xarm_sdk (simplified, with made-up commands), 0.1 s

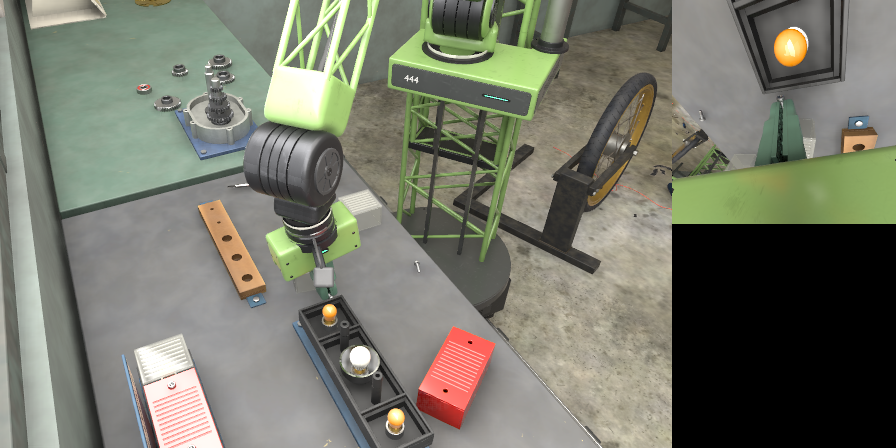R 899 98 950, -13 10 -99, 80 -57 -17, 2. Base. Camera 1406 380 1566, -68 -36 -64, -47 88 0
arm.set_servo_cartesian([899.3, 97.7, 949.9, -170.4, -0.1, 54.4])
arm.set_gripper_position(17)
base.move(0.0, 0.0, 0.0)

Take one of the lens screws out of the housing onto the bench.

arm.set_servo_cartesian([882.7, 109.0, 952.4, -172.3, 0.1, 60.4])
arm.set_gripper_position(2)
base.move(-0.1, 0.0, 0.0)
